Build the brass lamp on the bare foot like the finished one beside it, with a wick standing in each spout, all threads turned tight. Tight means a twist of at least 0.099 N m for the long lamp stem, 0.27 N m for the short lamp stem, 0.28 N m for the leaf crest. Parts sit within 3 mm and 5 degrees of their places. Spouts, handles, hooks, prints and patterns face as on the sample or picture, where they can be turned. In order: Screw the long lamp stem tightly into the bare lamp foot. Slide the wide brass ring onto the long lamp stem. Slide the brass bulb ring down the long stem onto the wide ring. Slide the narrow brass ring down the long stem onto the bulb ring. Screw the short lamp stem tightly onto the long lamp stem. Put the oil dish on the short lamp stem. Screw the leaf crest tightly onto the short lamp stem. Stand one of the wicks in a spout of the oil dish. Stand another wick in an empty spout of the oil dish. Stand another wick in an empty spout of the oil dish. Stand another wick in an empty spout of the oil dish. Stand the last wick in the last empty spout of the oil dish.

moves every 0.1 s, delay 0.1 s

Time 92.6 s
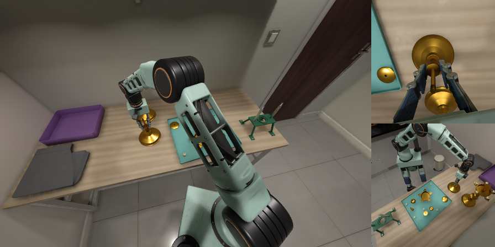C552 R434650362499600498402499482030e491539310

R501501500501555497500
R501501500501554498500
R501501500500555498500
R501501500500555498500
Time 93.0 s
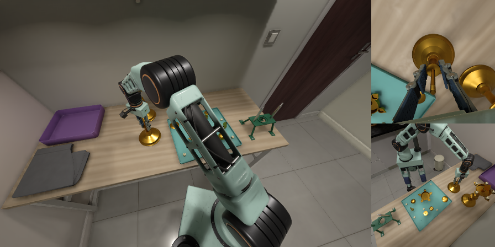C552 R434650362499600499420500560030e486539305

R501501500500554498500
R501501500500554498500
R501501500500545499500
R501501500500536499500
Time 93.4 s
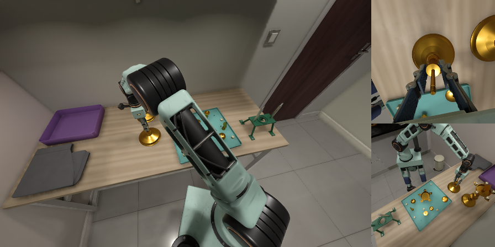C552 R434650362500600499487501599030e481539301

R501501500500523499500
R502501500500511499510
R502501500500504499509
hold
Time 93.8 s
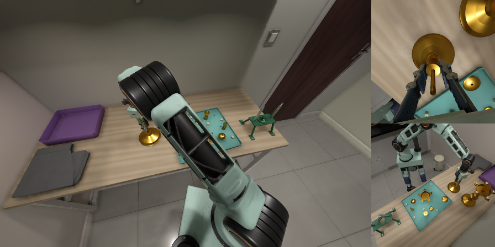C552 R435650362500600499517501599032e479540300

R499499500500500500500
R499499500500498500500
R499500500500486500500
R500500500499472500500
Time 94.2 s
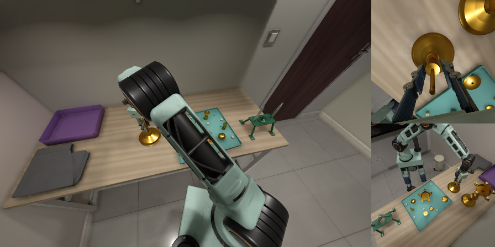C552 R435650362501600499514501599039e480540300

R500500500499459501500
R499500500499449501500
R500500500499447501500
R500500500499446500500
